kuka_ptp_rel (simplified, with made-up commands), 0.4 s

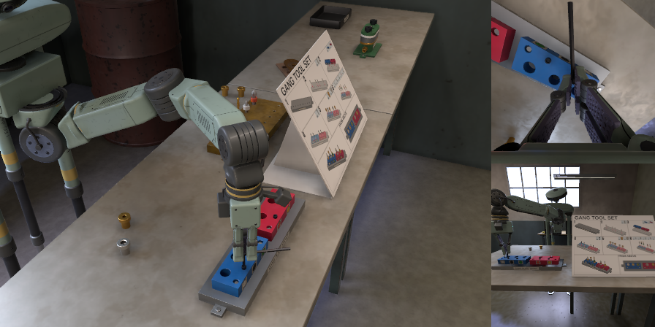R joints -20 113 92 62 69 98 -73, 831 -144 96, 0 -1 -100, 49 -87 1, 3. Torso joints 572. Base. Camera 1118 -765 767, -34 75 -56, 91 41 -1

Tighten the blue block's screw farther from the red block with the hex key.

PTP_REL {A1 0.22, A2 2.87, A3 4.70, A4 0.48, A5 -4.46, A6 -2.28, A7 -49.42}
GRIP(0.0)
